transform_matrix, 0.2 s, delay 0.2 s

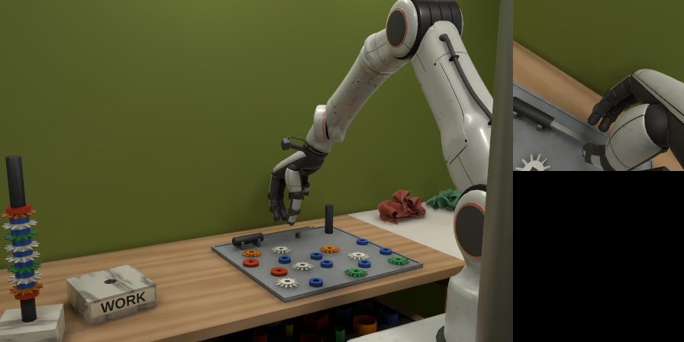R 774 -49 76, -1 9 -100, 100 5 -1, 30, tips 22 41 176, 33 92 179, 9 92 178, -14 57 94, -30 55 85. Base. Camera -384 588 448, 89 -42 -19, -43 -90 -1
matrix: -0.046 0.999 -0.014 0.774 0.995 0.047 0.093 -0.049 0.093 -0.010 -0.996 0.076; gripper: 0.030; thumb: 0.022 0.041 0.176; index: 0.033 0.092 0.179; middle: 0.009 0.092 0.178; ring: -0.014 0.057 0.094; little: -0.030 0.055 0.085
base: 0.000 0.000 0.000

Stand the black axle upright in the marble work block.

matrix: -0.054 0.998 -0.013 0.773 0.995 0.055 0.085 -0.045 0.085 -0.008 -0.996 0.045; index: 0.033 0.092 0.178; ring: -0.014 0.057 0.093
